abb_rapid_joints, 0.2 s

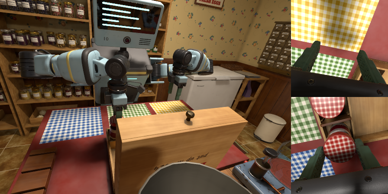R joints 144 24 -92 90 -71 96 -23, 522 -90 131, 0 0 -100, 100 0 0, 57. L joints 148 59 -84 127 -63 102 -17, 374 246 143, 0 -1 -100, 100 1 0, 70. Torso joints 311. Base. Camera 978 -168 468, -83 34 -45, 32 94 11
T_ROB_R: MoveAbsJ [144.2,24.0,-92.1,90.2,-70.9,96.0,-23.2], vmax, fine, tool0;
T_ROB_R: g_MoveTo 57.2;
T_ROB_L: MoveAbsJ [148.0,59.0,-84.3,127.3,-62.7,102.5,-17.1], vmax, fine, tool0;
T_ROB_L: g_MoveTo 70.2;
Set_torso [310.6];
Set_base [0.0,0.0,0.0];

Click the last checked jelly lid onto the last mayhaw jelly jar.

T_ROB_R: MoveAbsJ [143.5,24.2,-92.1,90.7,-71.5,95.7,-23.0], vmax, fine, tool0;
T_ROB_R: g_MoveTo 47.2;
T_ROB_L: MoveAbsJ [148.0,59.0,-84.3,127.2,-62.7,102.5,-17.1], vmax, fine, tool0;
Set_base [0.0,0.1,0.0];
